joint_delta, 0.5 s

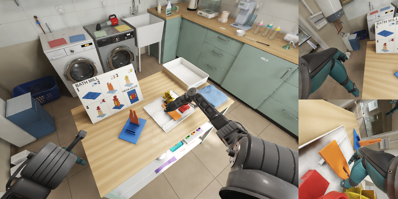R joints -9 40 32 60 90 -72 -139, 389 -653 30, 54 -20 -82, 35 94 1, 42, tips 15 7 124, 15 85 125, 6 44 74, -10 40 66. L joints 80 19 -82 104 45 -92 96, 527 -45 327, 1 -15 -99, -98 -20 2, 96, tips 15 12 123, 21 -106 124, 4 -106 125, -13 -107 122. Torso joints 580. Base. Camera 201 -66 821, 34 -56 -76, -85 -53 0

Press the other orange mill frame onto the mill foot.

R526500485463496505479488t500507500i500490500m500500500r500500500 B500500500
